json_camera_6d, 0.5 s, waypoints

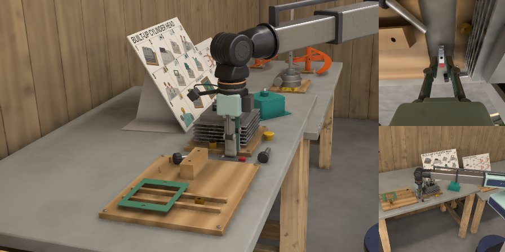R 100 48 1172, 4 95 32, 36 -31 88, 19. Base. Camera 446, -4 -95 -32
{"arm": {"position": [0.100, 0.048, 1.172], "rotation": [-0.933, -0.079, 0.350, 0.357, -0.313, 0.880], "gripper": 0.019}, "base": [0.000, 0.000, 0.000]}

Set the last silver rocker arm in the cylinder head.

{"arm": {"position": [0.100, 0.065, 1.177], "rotation": [-0.932, -0.080, 0.354, 0.360, -0.313, 0.879], "gripper": 0.019}, "base": [0.000, 0.000, 0.000]}
